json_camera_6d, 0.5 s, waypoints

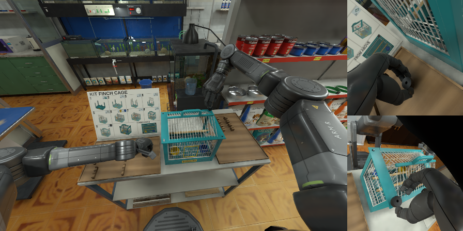R 194 -67 585, 0 73 68, -69 49 -53, 34, tips 15 23 125, 23 71 126, 7 72 125, -10 40 66, -21 39 60. L -143 206 643, 0 73 68, -26 66 -70, 19, tips 16 -30 124, 23 -64 125, 7 -64 126, -10 -40 63, -21 -39 57. Base. Head -5 43. Camera 628, 0 -73 -68
{"right": {"position": [0.194, -0.067, 0.585], "rotation": [0.723, 0.471, -0.506, -0.691, 0.494, -0.528], "gripper": 0.034, "thumb": [0.015, 0.023, 0.125], "index": [0.023, 0.071, 0.126], "middle": [0.007, 0.072, 0.125], "ring": [-0.010, 0.040, 0.066], "little": [-0.021, 0.039, 0.060]}, "left": {"position": [-0.143, 0.206, 0.643], "rotation": [0.967, 0.176, -0.186, -0.256, 0.662, -0.704], "gripper": 0.019, "thumb": [0.016, -0.030, 0.124], "index": [0.023, -0.064, 0.125], "middle": [0.007, -0.064, 0.126], "ring": [-0.010, -0.040, 0.063], "little": [-0.021, -0.039, 0.057]}, "base": [0.000, 0.000, 0.000], "head": [-0.086, 0.751]}

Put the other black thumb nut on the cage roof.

{"right": {"position": [0.194, -0.067, 0.585], "rotation": [0.723, 0.471, -0.506, -0.691, 0.494, -0.527], "gripper": 0.034, "thumb": [0.015, 0.023, 0.125], "index": [0.023, 0.071, 0.126], "middle": [0.007, 0.071, 0.125], "ring": [-0.010, 0.040, 0.065], "little": [-0.021, 0.039, 0.060]}, "left": {"position": [-0.137, 0.150, 0.583], "rotation": [0.994, 0.076, -0.082, -0.112, 0.681, -0.724], "gripper": 0.004, "thumb": [0.016, -0.039, 0.123], "index": [0.023, -0.061, 0.124], "middle": [0.006, -0.058, 0.124], "ring": [-0.010, -0.041, 0.058], "little": [-0.021, -0.040, 0.053]}, "base": [0.000, 0.000, 0.000], "head": [-0.085, 0.749]}
